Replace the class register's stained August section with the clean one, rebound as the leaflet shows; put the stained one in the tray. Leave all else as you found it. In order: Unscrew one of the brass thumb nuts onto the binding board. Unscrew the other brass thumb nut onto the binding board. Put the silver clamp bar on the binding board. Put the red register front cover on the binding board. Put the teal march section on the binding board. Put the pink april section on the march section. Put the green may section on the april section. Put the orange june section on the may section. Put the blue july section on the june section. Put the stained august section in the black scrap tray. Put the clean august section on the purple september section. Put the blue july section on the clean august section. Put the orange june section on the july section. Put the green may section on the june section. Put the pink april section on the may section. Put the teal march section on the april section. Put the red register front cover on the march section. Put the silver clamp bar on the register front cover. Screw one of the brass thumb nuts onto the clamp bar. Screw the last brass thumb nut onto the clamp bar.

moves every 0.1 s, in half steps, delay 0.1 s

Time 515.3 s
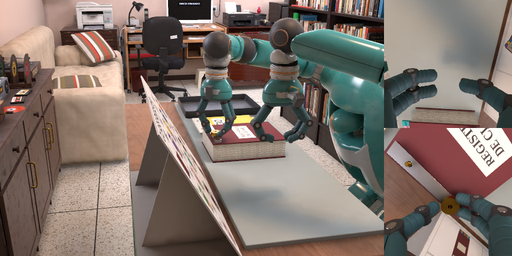C520 R518597516499600500580500440024t500479644i512519646m488521645e543553585 L551585463501600501402501482027t500523629i512479630m488479630e613545427

R500498500499610501500e501490501
R500500500500612500500
R501500501500612500500i500498500
R503500500500610500500e501494501
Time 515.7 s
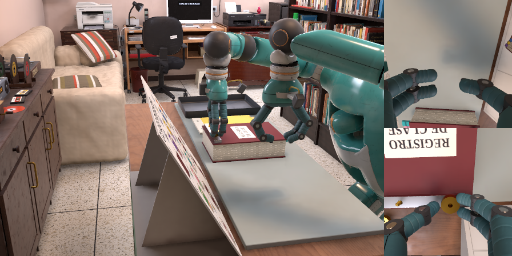C520 R519597516500600500509500400024t500479644i512520646m488520646e543552586 L551585463501600501402501482027t500523629i512479630m488479630e613545427

R501500499499610501500i500497500
R500500500499610501500e501488501
R500500500500610500500
R501498499500610500500i500498499
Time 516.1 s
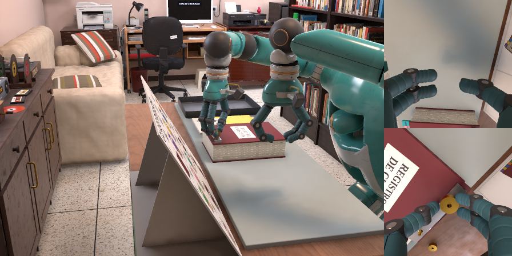C520 R519597516500600500432500426023t500479644i512518646m488520646e543550586 L551584463501600501402501482027t500523629i512479630m488479630e613545427

R501502499500610500500e504490502
R501500499500610500500
R500498500500610500500
R500500497499610501500
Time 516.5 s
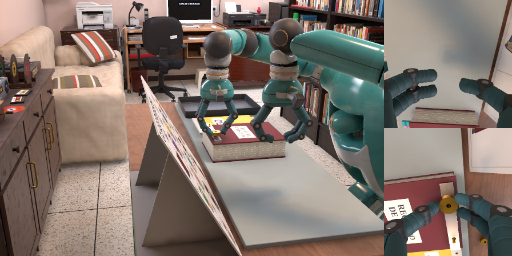C520 R519597516500600500400500490023t500479644i512517645m488520646e544548586 L551585463501600501402501482027t500523629i512479630m488479630e613545427

R500500497499610501500e503488497
R499500499500610500500
R499500499500610500500i500499500
R499500499500610500500i500501501e506486497
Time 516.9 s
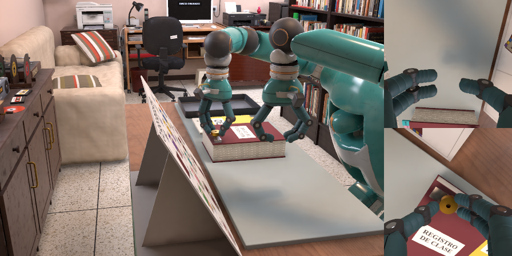C520 R519597515500600500433500574023t500479644i512517645m488520646e545546585 L551584463501600501402501482027t500523629i512479630m488479630e613545427

R499498499500604500500
R500500500500564500500i500501500
R500500500500522500500t500499500i500503500m500501500
Rt500498501i500504501m500502501
